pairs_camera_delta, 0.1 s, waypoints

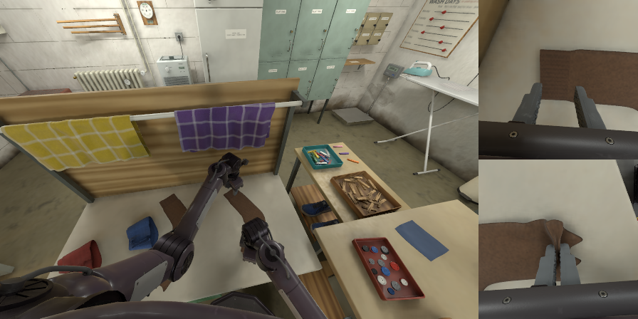R 48 368 635, 0 71 71, -26 68 -69, 5. L -36 150 798, -2 66 75, 64 59 -50, 40. Base. Head 9 45. Camera 1525, 0 -71 -71

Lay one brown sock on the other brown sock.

R: position x=+0 y=+0 z=+0 rotation rx=+0.4 ry=+0.0 rz=-0.3 grip=-1 | L: position x=+0 y=+1 z=+4 rotation rx=+0.4 ry=-0.1 rz=+0.1 | base forward=+0 left=+0 turn_left=+0.0 | head pan=+0.2 tilt=-0.4
